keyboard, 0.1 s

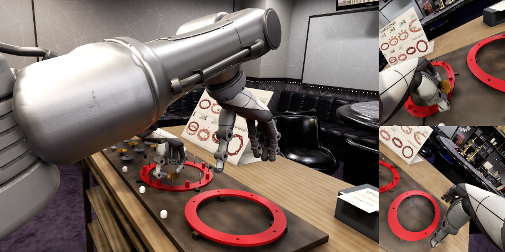R 103 185 508, 0 100 0, 80 0 59, 104, tips 9 -10 133, 25 112 135, 7 113 135, -11 113 131. L -39 316 717, 10 99 -9, -69 0 -72, 18, tips 16 -26 123, 17 -74 124, 7 -48 73, -11 -44 65. Camera 376, 1 24 97, 100 -3 0

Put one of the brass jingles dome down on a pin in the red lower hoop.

L> f2 x15
